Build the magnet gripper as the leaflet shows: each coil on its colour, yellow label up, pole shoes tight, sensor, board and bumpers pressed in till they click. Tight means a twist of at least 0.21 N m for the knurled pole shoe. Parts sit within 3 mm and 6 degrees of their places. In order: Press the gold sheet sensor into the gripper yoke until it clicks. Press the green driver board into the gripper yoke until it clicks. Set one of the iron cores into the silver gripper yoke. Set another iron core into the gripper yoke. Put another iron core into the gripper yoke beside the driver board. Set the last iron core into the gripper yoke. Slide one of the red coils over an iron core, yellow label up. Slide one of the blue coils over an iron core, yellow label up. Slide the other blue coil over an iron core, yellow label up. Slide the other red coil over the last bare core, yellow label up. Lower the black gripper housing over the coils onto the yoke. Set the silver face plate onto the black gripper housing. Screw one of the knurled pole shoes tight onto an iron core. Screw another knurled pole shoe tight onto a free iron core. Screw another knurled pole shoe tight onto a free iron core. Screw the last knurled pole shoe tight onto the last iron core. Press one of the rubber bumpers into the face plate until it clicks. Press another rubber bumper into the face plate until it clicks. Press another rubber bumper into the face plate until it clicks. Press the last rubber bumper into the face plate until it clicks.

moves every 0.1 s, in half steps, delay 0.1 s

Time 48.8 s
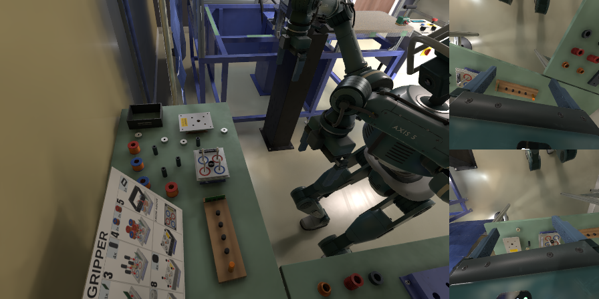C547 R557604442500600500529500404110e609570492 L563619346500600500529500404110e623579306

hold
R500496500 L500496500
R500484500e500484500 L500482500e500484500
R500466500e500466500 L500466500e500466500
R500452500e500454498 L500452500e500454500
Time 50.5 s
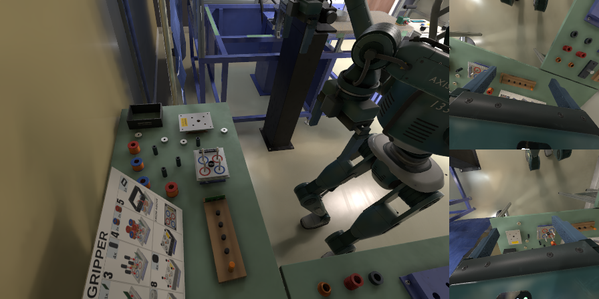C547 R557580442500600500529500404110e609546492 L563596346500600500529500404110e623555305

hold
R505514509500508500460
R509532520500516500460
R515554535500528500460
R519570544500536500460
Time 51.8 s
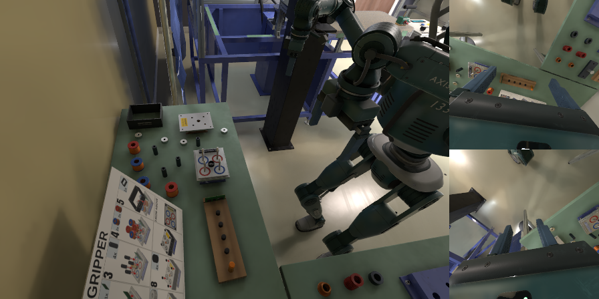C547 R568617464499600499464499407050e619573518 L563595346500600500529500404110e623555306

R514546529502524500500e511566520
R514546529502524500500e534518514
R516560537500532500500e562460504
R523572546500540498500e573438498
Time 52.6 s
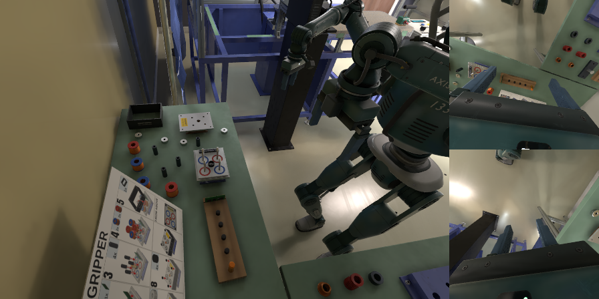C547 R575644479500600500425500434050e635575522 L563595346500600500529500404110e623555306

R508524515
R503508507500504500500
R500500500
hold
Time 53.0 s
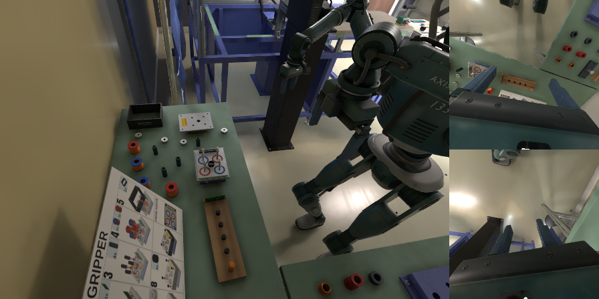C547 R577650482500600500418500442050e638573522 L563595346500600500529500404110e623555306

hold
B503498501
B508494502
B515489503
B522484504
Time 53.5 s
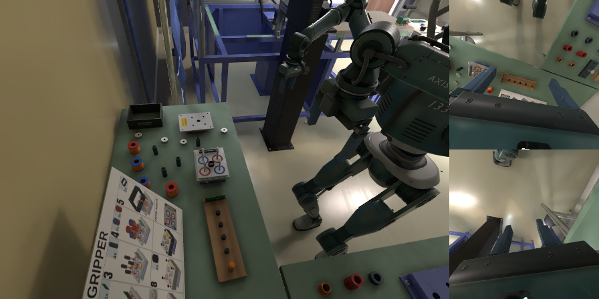C547 R575650483500600500419500442050e636573522 L561595347500600500530500404110e622555306

B528479506
B533475507
B538471508
B543468509
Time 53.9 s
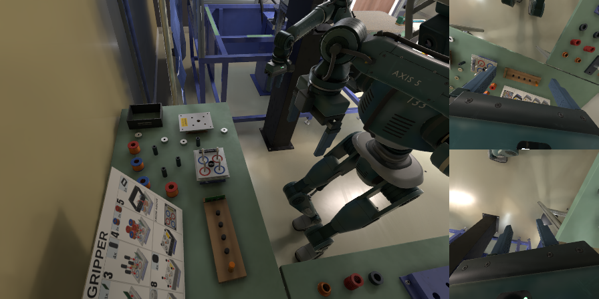C547 R559650486500600500420500440050e622573526 L548595350500600500531500405110e611555310

B547465509
B548464510
B551463510
B551462511
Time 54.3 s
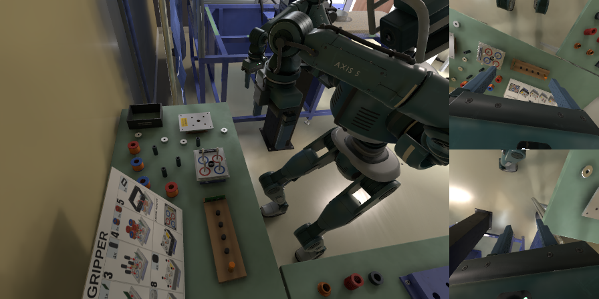C547 R533650491500600500421500438050e596573533 L526595355500600500534500406110e591555316

B552461511
B552462511
B550463510
B547465510
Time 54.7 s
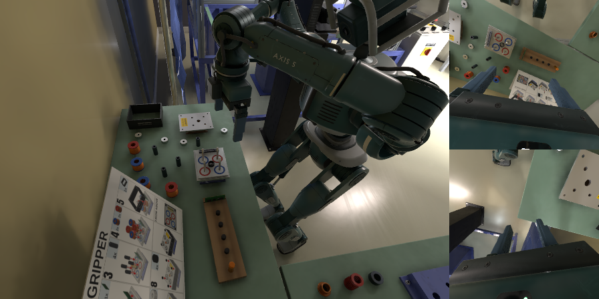C547 R505650496500600500423500436050e566573539 L502595359500600500537500407110e568555323

B545467509
B540471508
B535474507
B530477507
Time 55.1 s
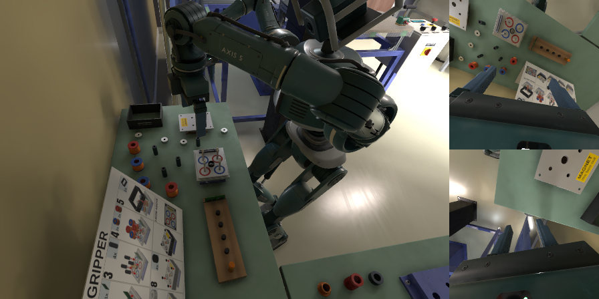C547 R481650499500600500425500434050e540573544 L481596362500600500539500408110e548555327

B525481505
B519486504
B512492502
hold
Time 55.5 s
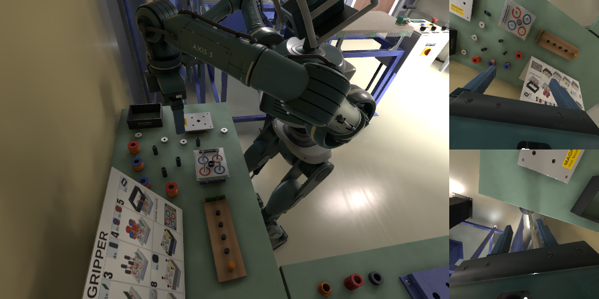C547 R468650500500600500426500433050e524573547 L470596364500600500540500409110e535555330

hold
hold
hold
hold
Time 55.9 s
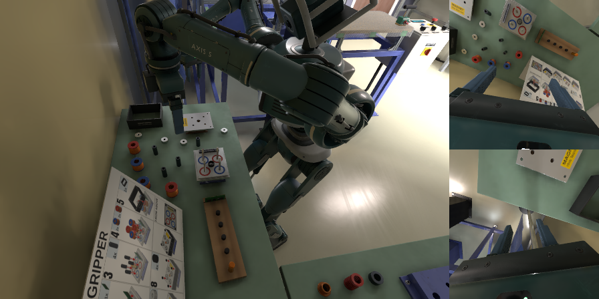C547 R468650500500600500426500433050e524573546 L470595363500600500540500409110e535555330

L508514486500500500460
L519528470500502500460
L531546449500502500460
L539558436500504500460
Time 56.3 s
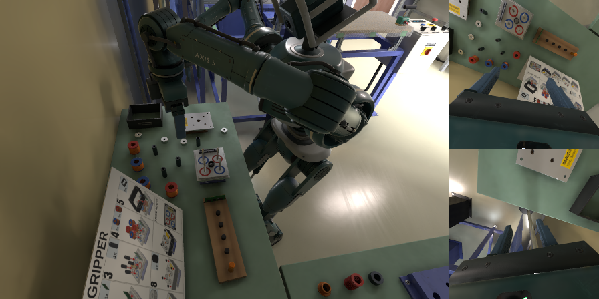C547 R468650500500600500426500433050e524573547 L474601358500600500540500408087e539557324

L546568428500504500460e552530434
L547570424500504500460e557530437
L547568424500504500465
L549568425500504500500
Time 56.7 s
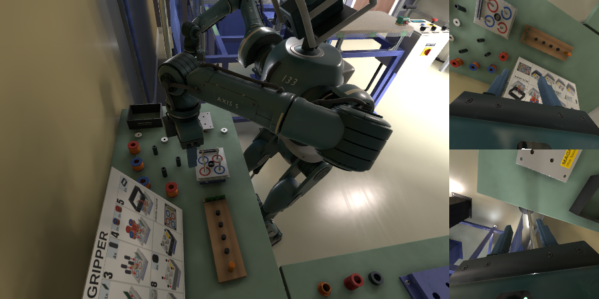C547 R468650500500600500426500433050e524573547 L482613344500600500537500407055e548562313

L549572424501504498500
L549572424500504500500
L547570424498504499500e560540463
L547568422498504499500e561538470
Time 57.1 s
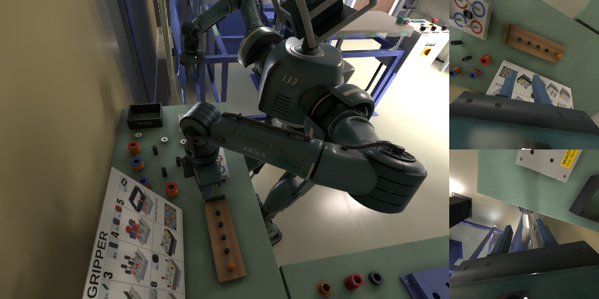C547 R468650500500600500426500433050e524573547 L493630327500600500534500406034e563574301

L547568424500504500500e560542473
L549570424500504500500e559546475
L549572424498504499500e556544481
L546574426498504499500e554544484
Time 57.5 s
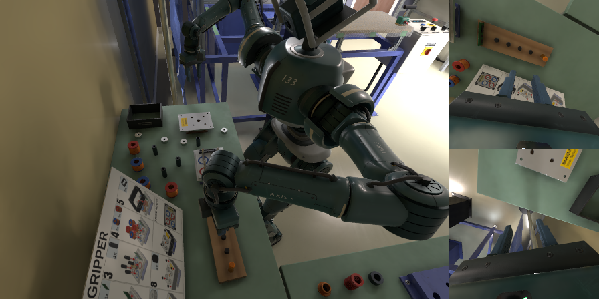C547 R468650500500600500426500433050e524573547 L502643313500600500532500405034e573581296

L542578435500504500500e543542489
L531576449
L518564472
L507548490e503524497
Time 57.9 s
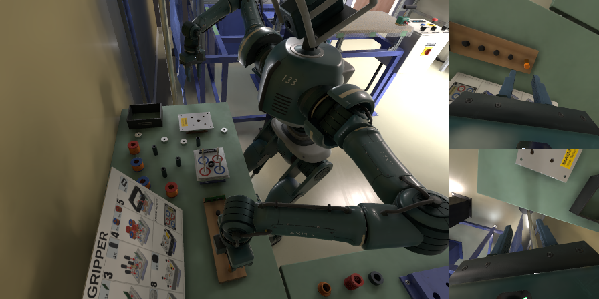C547 R468650500500600500426500433050e524573547 L509659301500600500529500404034e582589294

L501526498e494516498
Le498506499
hold
hold
hold
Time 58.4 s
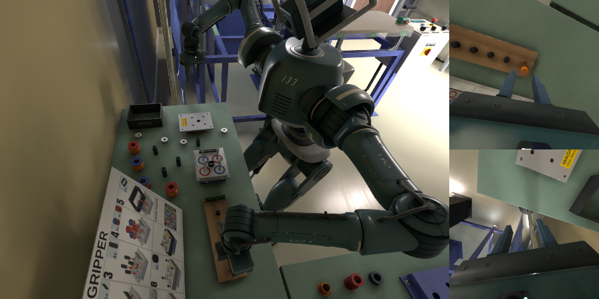C547 R468650500500600500426500433050e524573547 L510663300500600500530500404034e583592294

L502512501501502498494
L502526501
L502542501
L502550501
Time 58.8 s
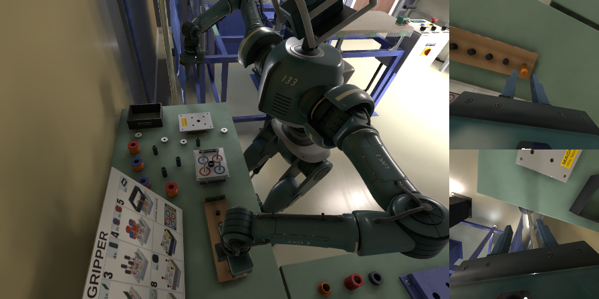C547 R468650500500600500426500433050e524573547 L510667300501600500529500404028e582593294

L504546501
L502534501
L500518500
hold
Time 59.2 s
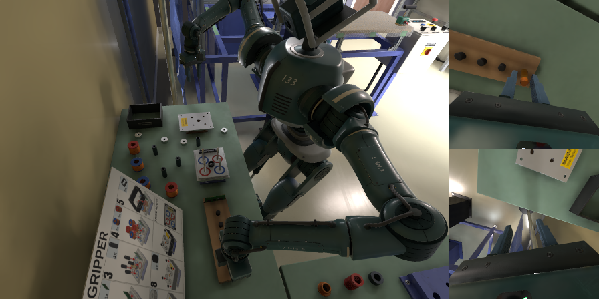C547 R468650500500600500426500433050e524573547 L510675300501600500529500404028e580595293

hold
L499500502500500500472
hold
hold
L500500500
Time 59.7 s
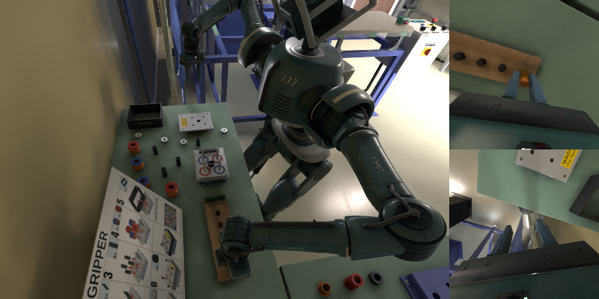C547 R468650500500600500426500433050e524573547 L510676301501600500529500404016e580596293

hold
hold
L500482500
L499462502
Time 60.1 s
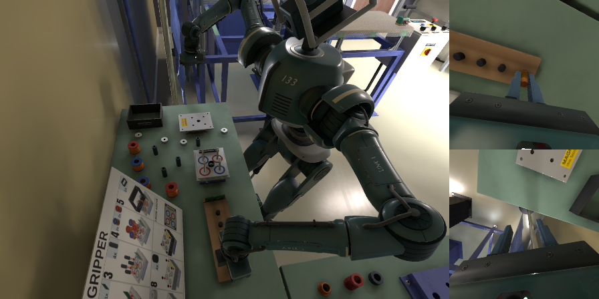C547 R468650500500600500426500433050e524573547 L510675301501600500529500404015e580596293

L497438512
L494424527
L488430557e491470504
L483450587
